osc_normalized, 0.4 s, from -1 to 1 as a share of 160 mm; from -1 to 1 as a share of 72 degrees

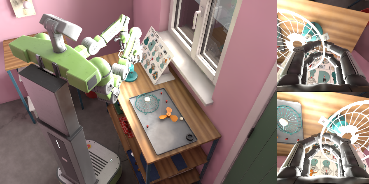R 596 -88 233, 0 1 -100, 46 89 1, 0, tips 18 -7 146, 18 9 146, -18 10 146, -18 -4 146. L 671 58 233, -1 -1 -100, 46 89 -2, 1, tips 19 5 146, 18 -12 146, -18 -11 146, -18 4 145. Base. Camera -628 -888 1486, 57 36 -74, 53 -85 0

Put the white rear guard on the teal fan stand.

[0.011, 0.070, -0.046, 0.003, -0.001, 0.010, 1.00, 0.000, 0.000, 0.000, 0.000, 0.000, 0.000, 0.000, 0.000, 0.000, 0.000, 0.000, 0.000, 0.000, 0.079, -0.044, 0.004, -0.001, 0.010, 1.00, 0.000, 0.000, 0.000, 0.000, 0.000, 0.000, 0.000, 0.000, 0.000, 0.000, 0.000, 0.000, 0.000, 0.000, 0.000]
